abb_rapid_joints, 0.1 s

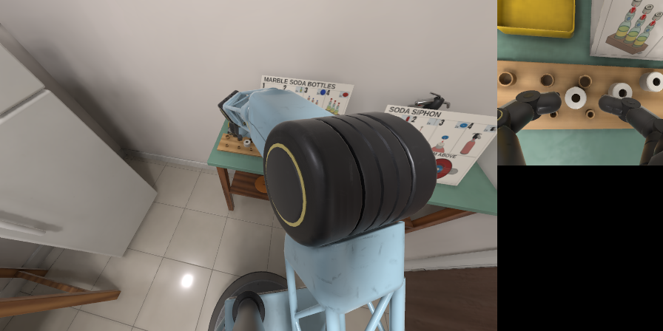R joints -92 40 9 82 -33 42 137, 12 862 72, 21 37 -90, 94 -32 8, 46, tips 0 -35 158, 30 125 156, 0 33 160, -30 124 157. Torso joints 334. Base. Head 83 55. Camera -52 275 674, 7 56 -82, 99 -12 0
MoveAbsJ [-91.9,40.0,9.3,82.4,-32.6,41.6,137.3], vmax, fine, tool0;
g_MoveTo 45.5;
Set_thumb [0.0,-35.4,157.7];
Set_index [30.3,125.1,156.5];
Set_middle [0.0,33.4,160.4];
Set_ring [-30.3,124.4,157.1];
Set_torso [334.0];
Set_base [0.0,0.0,0.0];
Set_head [83.3,55.5];

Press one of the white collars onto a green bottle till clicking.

MoveAbsJ [-92.2,40.4,8.9,82.9,-33.0,40.4,137.8], vmax, fine, tool0;
g_MoveTo 45.9;
Set_thumb [0.0,-35.7,157.8];
Set_index [30.3,125.9,156.4];
Set_middle [0.0,33.5,160.3];
Set_ring [-30.3,124.3,157.1];
Set_head [83.2,55.5];
